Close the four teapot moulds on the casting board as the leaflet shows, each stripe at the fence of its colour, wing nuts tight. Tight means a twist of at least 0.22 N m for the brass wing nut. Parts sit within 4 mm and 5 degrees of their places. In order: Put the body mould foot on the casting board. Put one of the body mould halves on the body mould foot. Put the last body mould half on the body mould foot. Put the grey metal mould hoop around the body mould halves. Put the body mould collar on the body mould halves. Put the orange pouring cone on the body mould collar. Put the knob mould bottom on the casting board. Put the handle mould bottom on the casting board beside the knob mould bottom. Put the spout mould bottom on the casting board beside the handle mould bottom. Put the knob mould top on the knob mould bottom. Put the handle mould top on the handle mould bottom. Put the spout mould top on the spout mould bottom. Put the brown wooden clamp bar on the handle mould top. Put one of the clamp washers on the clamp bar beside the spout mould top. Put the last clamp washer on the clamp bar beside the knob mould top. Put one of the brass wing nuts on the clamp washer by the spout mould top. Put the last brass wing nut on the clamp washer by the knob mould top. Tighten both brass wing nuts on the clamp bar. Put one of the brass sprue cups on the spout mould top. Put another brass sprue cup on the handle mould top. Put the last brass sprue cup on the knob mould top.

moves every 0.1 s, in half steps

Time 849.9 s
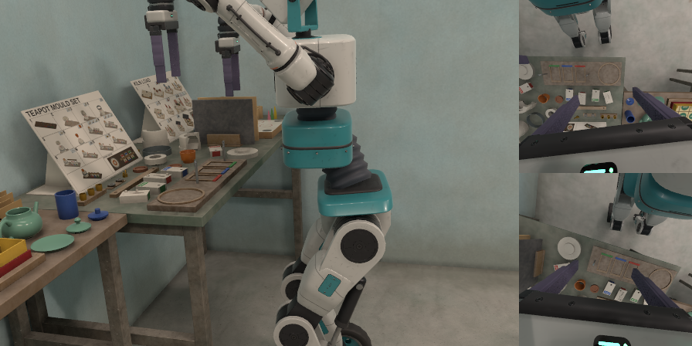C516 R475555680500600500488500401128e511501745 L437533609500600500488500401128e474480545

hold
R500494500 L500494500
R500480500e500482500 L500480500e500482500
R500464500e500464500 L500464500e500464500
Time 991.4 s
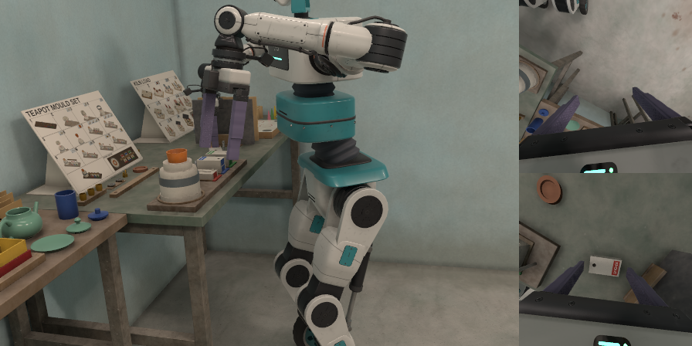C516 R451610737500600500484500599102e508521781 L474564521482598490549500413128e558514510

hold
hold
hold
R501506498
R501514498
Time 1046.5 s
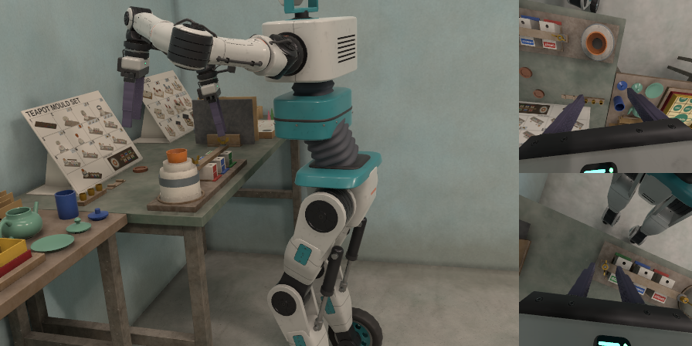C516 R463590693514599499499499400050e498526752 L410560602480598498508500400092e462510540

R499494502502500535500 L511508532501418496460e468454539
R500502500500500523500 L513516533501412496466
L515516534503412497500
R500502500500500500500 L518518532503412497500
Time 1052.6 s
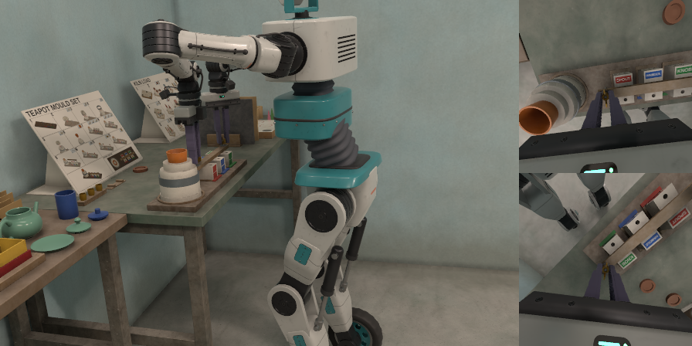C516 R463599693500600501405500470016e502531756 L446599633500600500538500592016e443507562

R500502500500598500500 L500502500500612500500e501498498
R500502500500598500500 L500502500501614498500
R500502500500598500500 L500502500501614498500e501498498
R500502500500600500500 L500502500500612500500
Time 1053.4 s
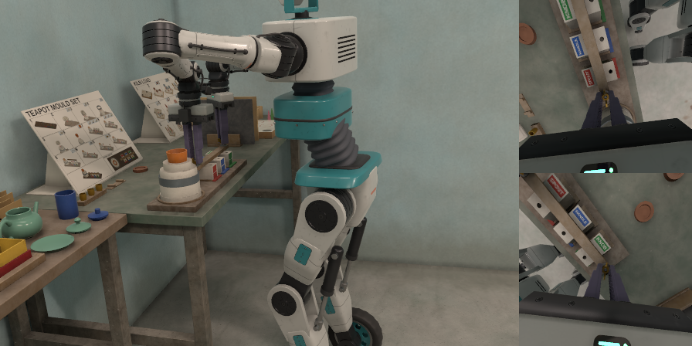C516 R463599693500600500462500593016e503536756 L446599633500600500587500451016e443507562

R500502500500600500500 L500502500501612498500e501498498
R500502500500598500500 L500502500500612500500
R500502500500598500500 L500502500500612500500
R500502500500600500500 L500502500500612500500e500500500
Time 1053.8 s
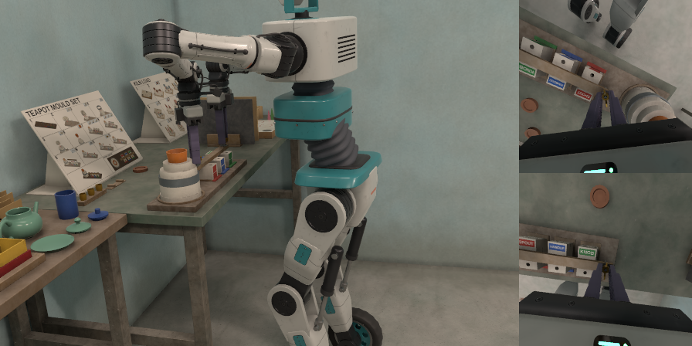C516 R463599693500600500535500594016e503538756 L446599633500600500521500402016e443507561

R500502500500600500500 L500502500500612500500
R500502500500598500500 L500502500500614500500
R500502500500598500500 L500502500500614500500e499498502
R500502500500598500500 L500502500500612500500
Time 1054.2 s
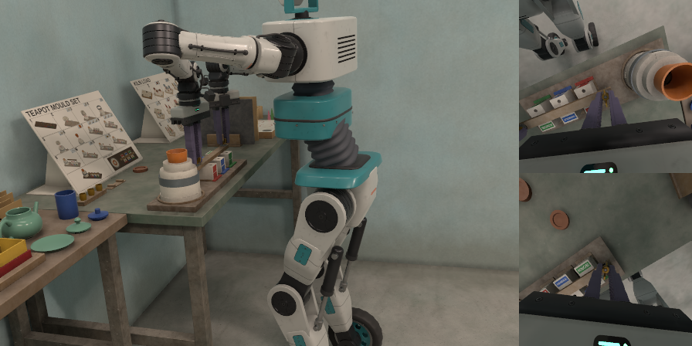C516 R463599693500600500589500545016e504541755 L446599633500600500441500420016e443507562

R500502500500596500500 L500502500500608500500
R500502500500582500500 L500502500500592500500e499498502
R500502500500560500500 L500502500500568500500
R500502500500532500500 L500502500500538500500
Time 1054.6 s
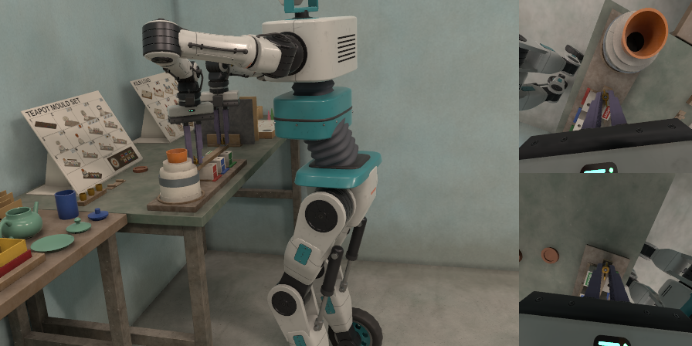C516 R463599693500600500599500486016e504544754 L446599633500600500403500475016e443507562

hold
R500502500500502500500
hold
hold
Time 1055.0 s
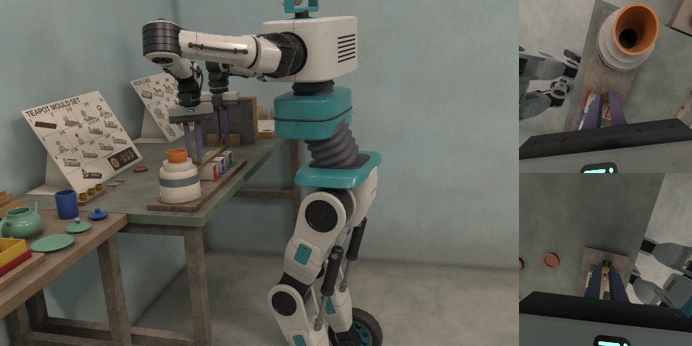C516 R463599693500600500598500481016e504544754 L446599633500600500402500481016e443507562

R500502500500498500533 L500502500500498500533
hold
hold
hold
hold
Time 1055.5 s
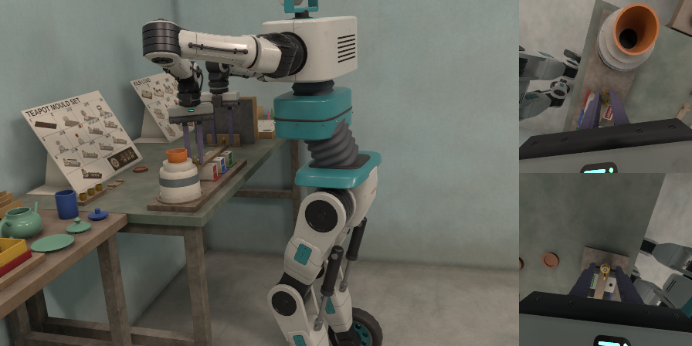C516 R463599693500600500598500482049e504544754 L446599632500600500402500480033e443507562

L500500500500500500500
R500498500500496500500 L500500500500496500500
R500498500500474500500 L500500500500474500500
R500500500500448500500 L499500502500446500500
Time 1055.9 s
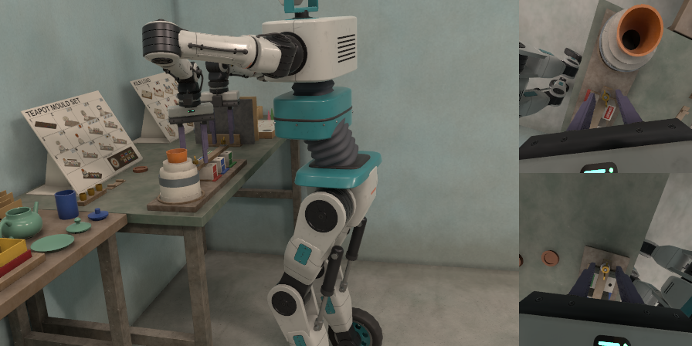C516 R463599693500600500599500490049e504544754 L446599632500600500404500472049e443507562

R500500500500420500500 L497498501500418500500e500496500
R500500500500398500500 L500500500500398500500
R500500500500388500500 L500500500500390500500
R499500502500388500500 L500500500500388500500e501500498
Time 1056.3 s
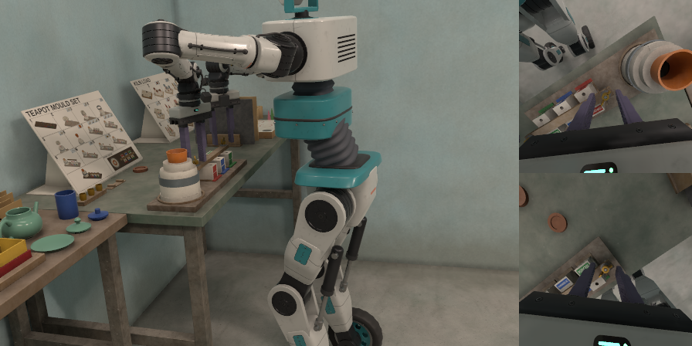C516 R463599693500600500582500557049e503541755 L446599633500600500445500416049e443508562

R500500500500388500500 L500500500500388500500
R500500500500388500500 L500500500500388500500e501500498
R500500500500388500500 L500500500500388500500
R500500500500388500500 L500500500500386500500e500496500
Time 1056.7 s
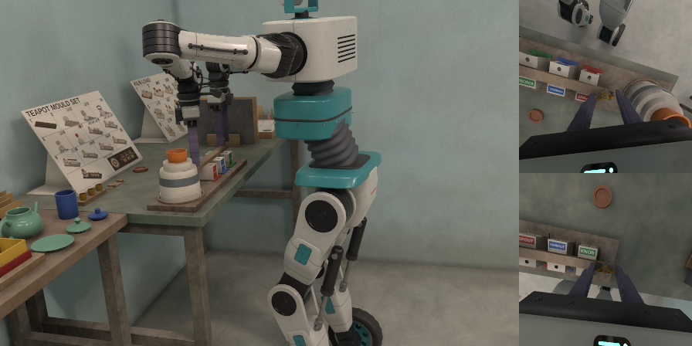C516 R463599693500600501512499599049e503537756 L446599633500600500526500403049e443508562

R500500500500386500500 L500500500500386500500
R500500500498386499500 L500500500500388500500
R500500500498388499500 L500500500500388500500e501500498
R500500500500388500500 L500500500500388500500
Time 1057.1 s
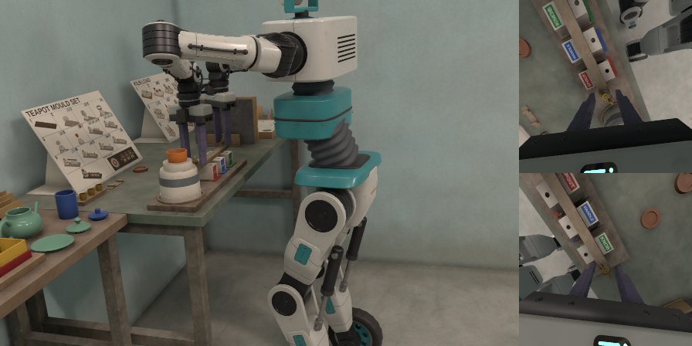C516 R463599693500600500433500574049e503534757 L446599633500600500590500456049e443507562

R500498500500388500500 L500500500500388500500
R499498497500388500500 L500500500500388500500e501500498
R500500500500388500500 L500500500500388500500
R500500500500386500500 L500500500499386502500e499496502
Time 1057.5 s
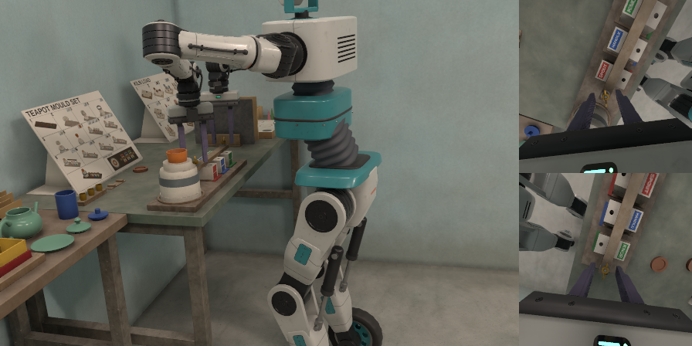C516 R463599693500600500400500499049e502532757 L446599633500600500592500538049e443508561

R500500500500386500500 L500500500499386502500
R500500500500388500500 L500500500500388500500
R500500500500388500500 L500500500500388500500e501498498
R500500500500392500500 L500500500500392500500
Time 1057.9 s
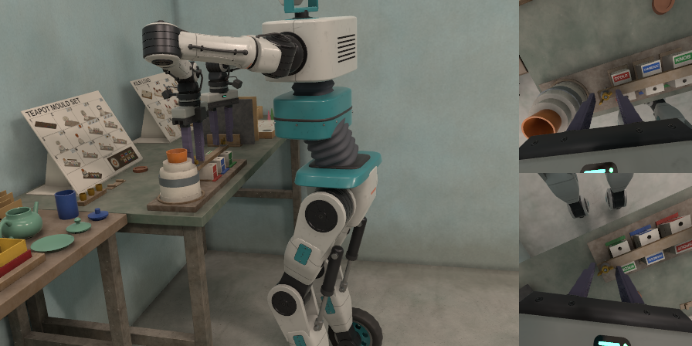C516 R463599693500600500435500424049e502530757 L446599633500600500532500595049e443508561

R500500500500408500500 L500498500500410500500
R500500500500432500460 L500500500500432500460
R500500500500464500460 L500500500500462500460
R500500500500488500460 L500500500500488500460
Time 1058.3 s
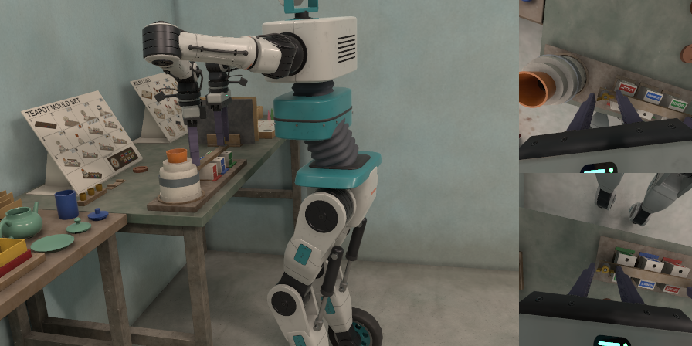C516 R463599693500600500481500402049e502529757 L446599633500600500481500598049e443508561

L500500500500498500500
R500500500502500501490 L500500500500500500460
R500500500502500501490
R500500500500504500490 L500500500500504500500
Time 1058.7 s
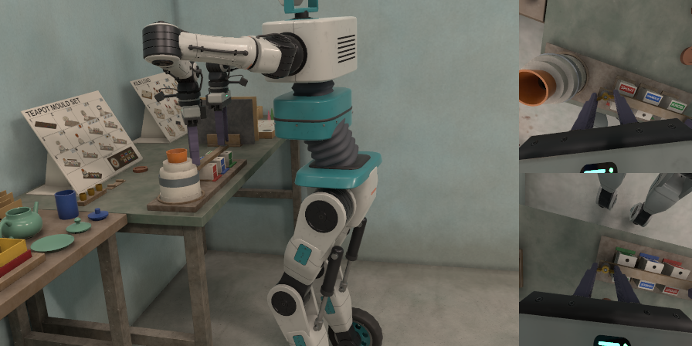C516 R463599693500600500482500402038e502529757 L446599633500600500480500598039e443508561

R500500500500526500500 L500500500500526500500e500492506
R500500500500554500500 L500500500500554500500
R500500500500582500500 L500500500500582500500
R500500500500602500500 L500500500500602500500
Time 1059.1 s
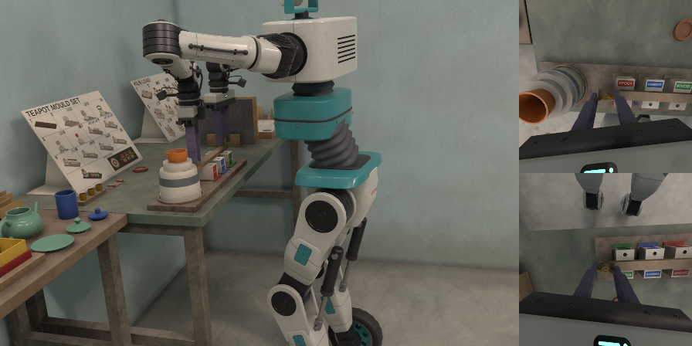C516 R463599693500600500447500415038e502530757 L446599633500600500517500598039e443508561

R500500500500612500500 L501500498500610500500e500498500
R500500500500614500500 L501500498500612500500
R500500500500614500500 L501500498500614500500
R500500500500614500500 L501500498500612500500e500496504
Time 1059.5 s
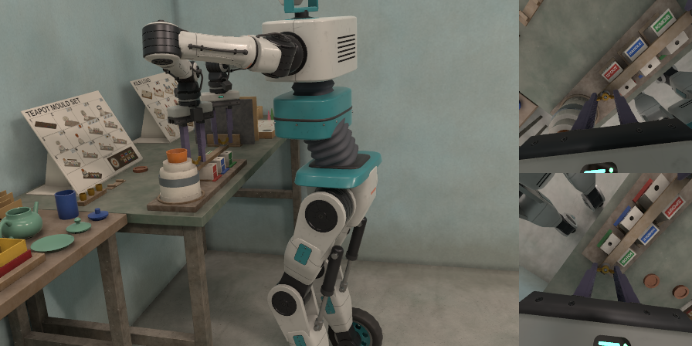C516 R463599693500600500401500484038e502532756 L446599633500600500585500553039e443508561

R500500500500614500500 L501500498500612500500
R500500500500614500500 L501500498500614500500
R500500500500612500500 L501500498500614500500e500500500
R500500500499612502500 L501500498500612500500
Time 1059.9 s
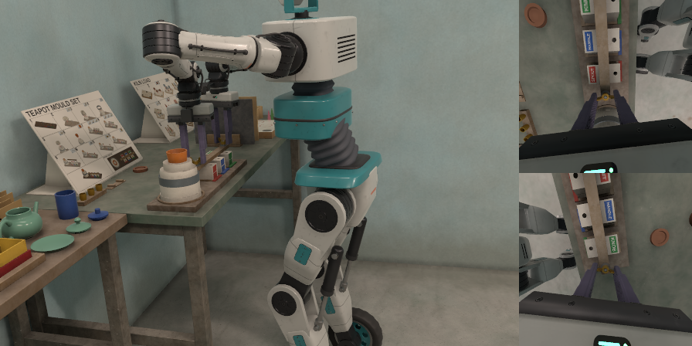C516 R463599693500600500423500564038e503534756 L446599633500600500596500471039e443507561

R500500500499614502500 L499500497500612500500
R500500500500614500500 L499500497500612500500e501496503
R500500500500614500500 L499500497500614500500
R500500500500614500500 L498500499500614500500
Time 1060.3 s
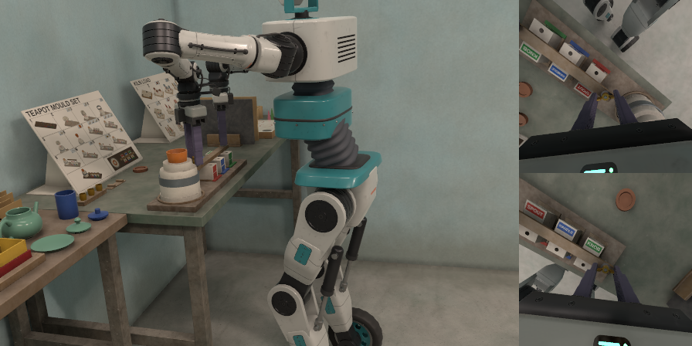C516 R463599693500600500498500600038e503537756 L446599633500600500541500409039e443507561

R500500500500614500500 L498500499500612500500e499498502
R500500500500614500500 L498500499500612500500
R500500500500614500500 L498500499499612502500
R500500500500614500500 L498500499500614500500e500498500
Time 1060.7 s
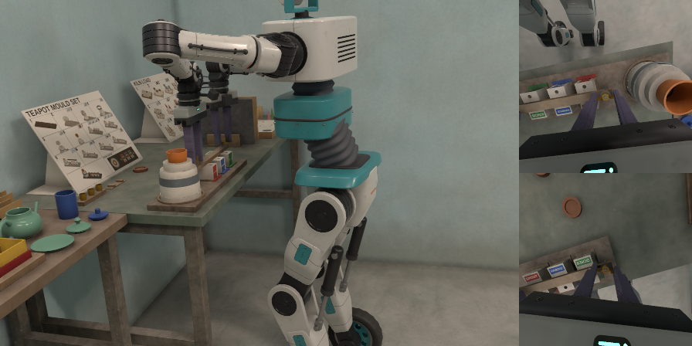C516 R463599693500600500574500567038e503540755 L446599633500600500459500409039e443508562

R500500500500612500500 L498500499500614500500
R500500500500610500500 L498500499500610500500
R500500500500592500500 L498500499500592500500e500496500
R500500500500568500500 L500500500502568501500
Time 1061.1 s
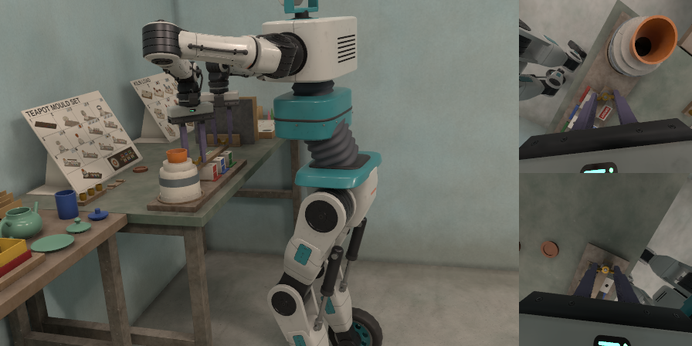C516 R463599693500600500600500495038e504544754 L446599632500600500406500465039e443507562

R500500500500538500500 L500500500500538500500
hold
R500500500500502500500
hold
R500500500500500500510 L500500500500500500510
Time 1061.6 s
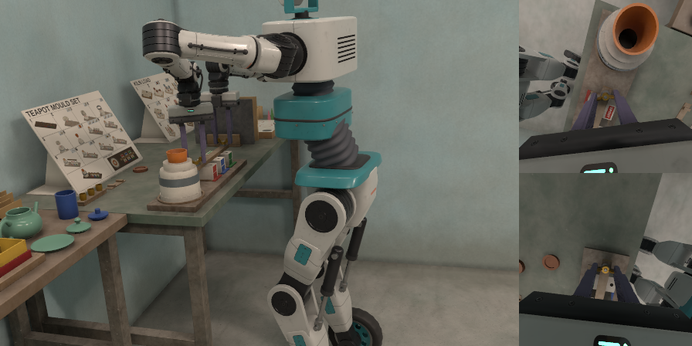C516 R463599693500600500598500478038e504544754 L446599632500600500402500481039e443507562

hold
hold
hold
hold
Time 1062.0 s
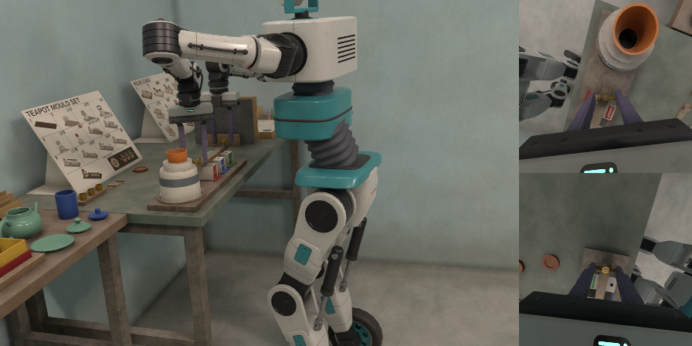C516 R463599693500600500598500478048e504544754 L446599632500600500402500481049e443507562

hold
R500500500500496500500 L500500500500496500500
R500500500500474500500 L500500500500474500500
R500500500500448500500 L500500500500446500500
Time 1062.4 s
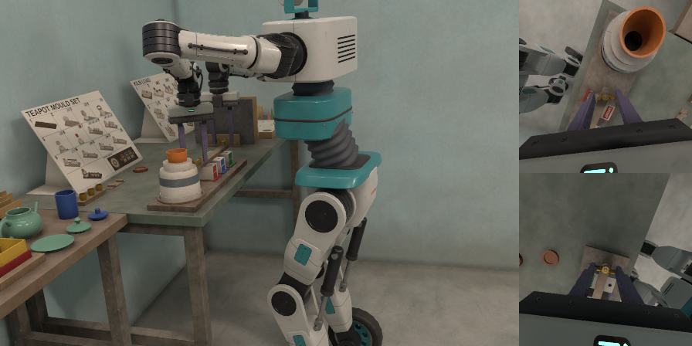C516 R463599693500600500600500492048e504544754 L446599632500600500405500468049e443507562

R500500500500418500500 L500500500500418500500e500498500
R500500500500398500500 L500500500500398500500
R500498500500390500500 L500500500500390500500
R500500500500388500500 L500500500500388500500e501500498
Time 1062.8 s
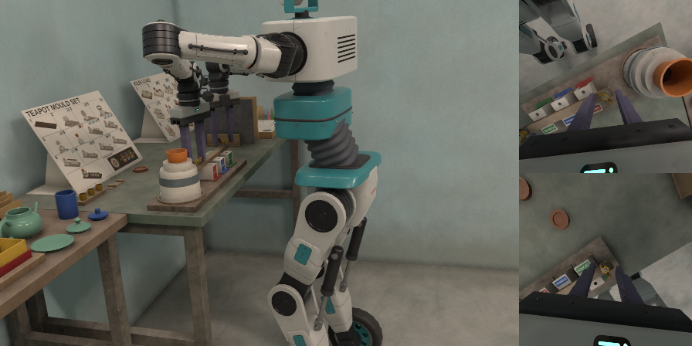C516 R463599693500600500578500562048e503541755 L446599633500600500454500411049e443508561

R500500500500388500500 L500500500500388500500
R500500500500388500500 L500500500500388500500e500496504
R500500500500386500500 L500500500500388500500
R500500500500386500500 L500500500500388500500
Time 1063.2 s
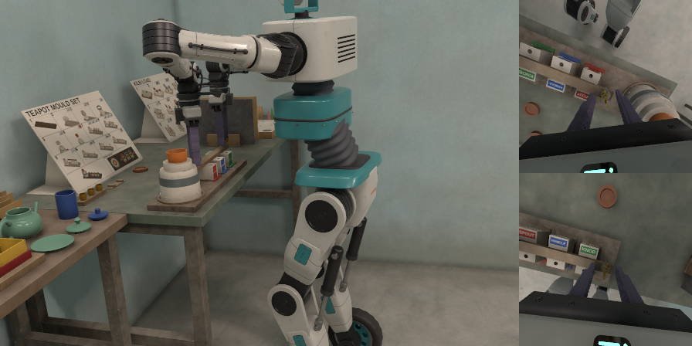C516 R463599693500600501504499600048e503537756 L446599633500600500536500407049e443507562

R500500500500388500500 L500500500500386500500
R500500500498388499500 L500500500500386500500e500498504
R500498500498388499500 L500500500500388500500
R500500500500388500500 L500500500500388500500
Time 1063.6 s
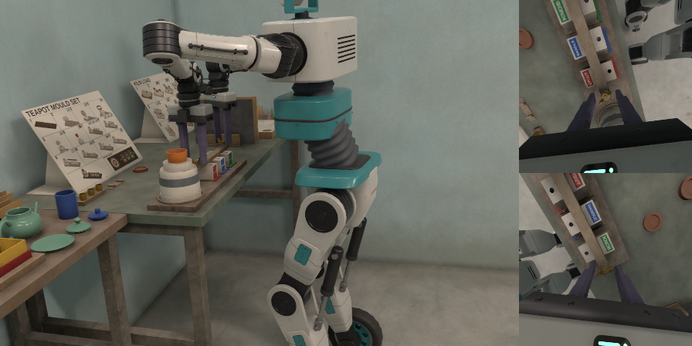C516 R463599693500600500428500570048e503535757 L446599633500600500594500465049e443507561

R501500498500388500500 L500500500500388500500e499500502
R501500498500386500500 L500500500500388500500
R499500502500386500500 L500500500499388502500
R500500500500388500500 L500500500500386500500e500498504
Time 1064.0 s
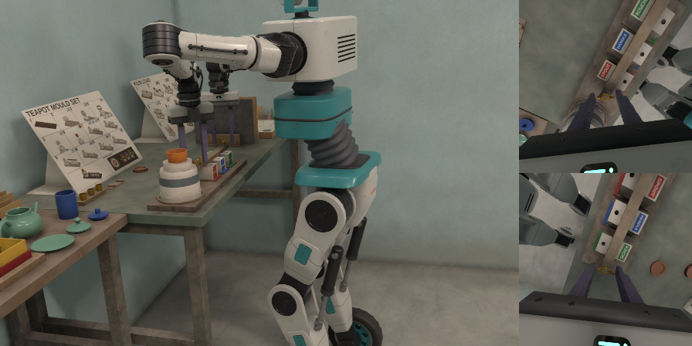C516 R463599693500600500400500492048e503532757 L446599633500600500588500547049e443508561

R498500499500388500500 L500500500500386500500
R500500500500388500500 L500500500500388500500
R500500500500388500500 L500500500500388500500e500500500
R500500500500390500500 L500500500500392500500
